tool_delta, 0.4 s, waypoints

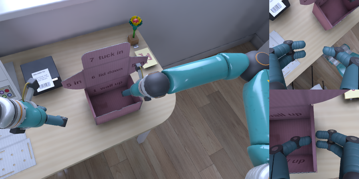R 74 684 362, -16 90 40, 92 -1 39, 8, tips 0 -14 128, 12 11 129, -12 11 129. L -176 551 194, 23 92 31, 94 -13 -30, 34, tips 0 26 130, 12 -25 130, -12 -25 131. Base. Camera 746, 9 88 47, 99 -11 0

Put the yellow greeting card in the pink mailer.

R494514456503498498527t500487501i500515501m500514501 L500500500500500500499t500500500i500500500m500500499 B500500500
